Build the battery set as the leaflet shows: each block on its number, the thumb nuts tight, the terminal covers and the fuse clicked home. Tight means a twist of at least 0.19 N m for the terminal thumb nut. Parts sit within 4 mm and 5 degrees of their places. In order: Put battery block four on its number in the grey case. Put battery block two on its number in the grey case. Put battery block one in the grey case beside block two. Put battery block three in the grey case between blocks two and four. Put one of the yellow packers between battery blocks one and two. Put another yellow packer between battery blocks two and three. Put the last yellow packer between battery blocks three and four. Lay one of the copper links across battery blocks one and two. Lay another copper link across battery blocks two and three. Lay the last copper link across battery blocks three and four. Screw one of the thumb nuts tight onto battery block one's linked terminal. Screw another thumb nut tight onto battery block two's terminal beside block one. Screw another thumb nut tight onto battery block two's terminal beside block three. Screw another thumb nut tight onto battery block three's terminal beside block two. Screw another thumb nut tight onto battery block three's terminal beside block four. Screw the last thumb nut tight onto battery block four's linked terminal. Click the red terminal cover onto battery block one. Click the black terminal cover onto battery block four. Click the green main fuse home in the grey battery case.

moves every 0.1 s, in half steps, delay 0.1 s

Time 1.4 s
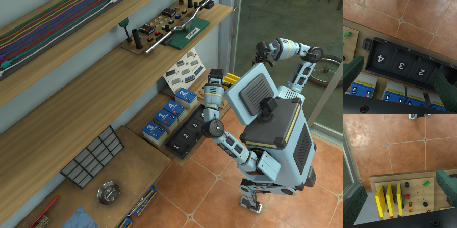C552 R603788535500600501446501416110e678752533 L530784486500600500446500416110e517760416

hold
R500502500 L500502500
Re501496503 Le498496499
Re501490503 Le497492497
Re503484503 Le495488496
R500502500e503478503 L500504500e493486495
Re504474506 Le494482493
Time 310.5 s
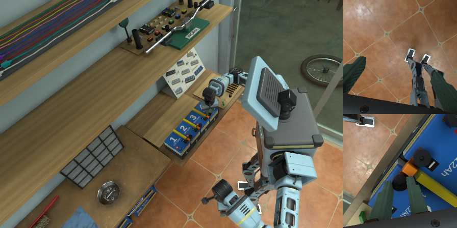C552 R520839501500600500401500488023e572802554 L518812335500600500494500600104e572772280

R498498499500504500500
hold
hold
R498498499500524500500
R498498499500542500500
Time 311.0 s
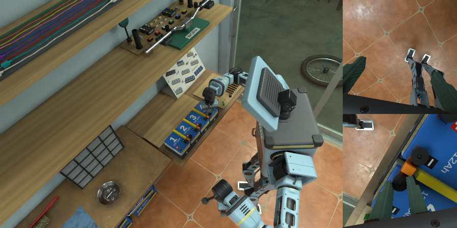C552 R520839501500600500400500494022e572802554 L518812335500600500494500600104e571772280

R498498499500530500500
hold
R498498499499506502500
hold
hold
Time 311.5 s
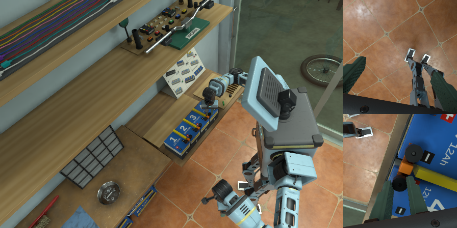C552 R520839501500600499401500510022e572802554 L518812335500600500494500600104e572772280

R498498499500504500510
R498498499500504500508
hold
hold
R502498501
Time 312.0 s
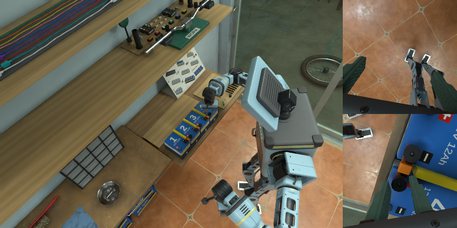C552 R520839501500600499401500512030e572802554 L518812335500600500494500600104e572772280

R506482507
R510468519502502501504e511474515
R522478548500508500500e541464532
R536494575500514500500
R544500589500516500500
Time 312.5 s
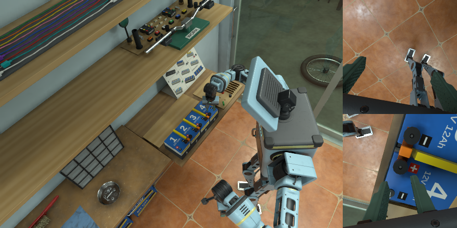C552 R523834508500600500401500516034e576798558 L518813335500600500494500600104e572772280

R546500590500514500500
R544500589500514500500
R542500588498516499500
R542502588500516500500
R543506591501516498500
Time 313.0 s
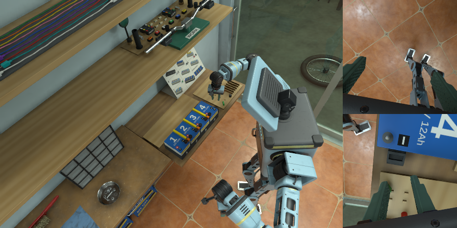C552 R536834533499600499405500531034e602785567 L518812335500600500494500600104e572772280

R542512588500516500500
R541522586500516500500
R540532583500514500500
R538542582500514500500
R536550575500514500500
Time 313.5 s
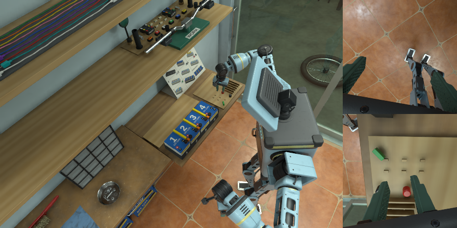C552 R547840557500600500410500544034e621770567 L518812335500600500494500600104e572772280

R533556567500512500500e517492496
R524548553500508500500
R516534535502506501500
R508518516
R502506505
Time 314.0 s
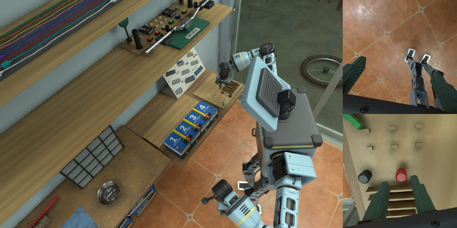C552 R554852571500600500414500551034e625767566 L518812335499600500494500600104e571772280

hold
hold
R499522502
R497542503
R497546501
R500540500
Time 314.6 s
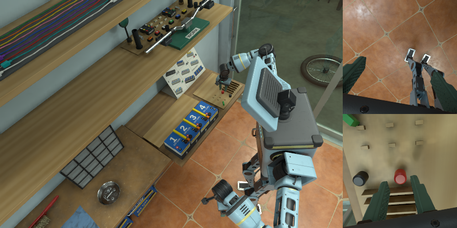C552 R554857572500600500414500551034e623768567 L518812335500600500494500600104e571772280

R500524500
hold
hold
R500500500498500499466
hold
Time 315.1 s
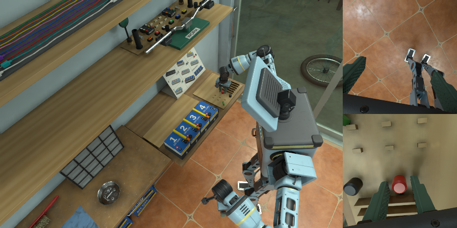C552 R554862572500600500414500551034e621770567 L518812335500600500494500600104e571772280

R500500500500500500500
hold
R500496500
R500476500
R500456500
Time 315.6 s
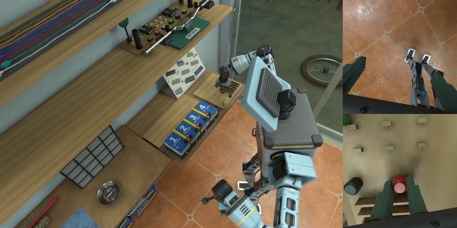C552 R554861572500600500414500551021e621770567 L518812335500600500494500600104e571772280

R500448500
R500454500
R500472500
R500492500
hold
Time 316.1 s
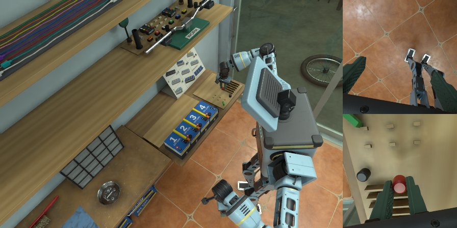C552 R554851572500600500414500551021e625766566 L518812335500600500494500600104e571772280

R500500500
R499496497
R491480485
R480462468500498500500
R467446448500494500500
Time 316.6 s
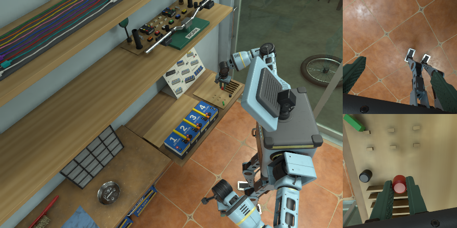C552 R553848570500600500414500551021e625766566 L518812335500600500494500600104e571772280

R456440433500494500500
R449444423501494498500
R445452417501494498500
R442466414500492500500
R441476411500492500500
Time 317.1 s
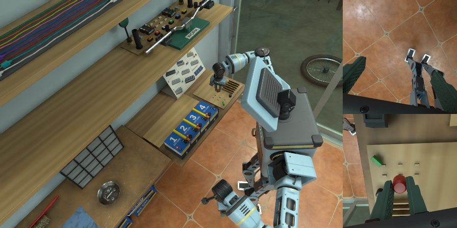C552 R539834550500600500411500546021e616774568 L518812335500600500494500600104e571772280

R442488409500494500500
R441494407500494500500e400560481
R440500409500492500500
R440500409500492500500
R441502407500492500500
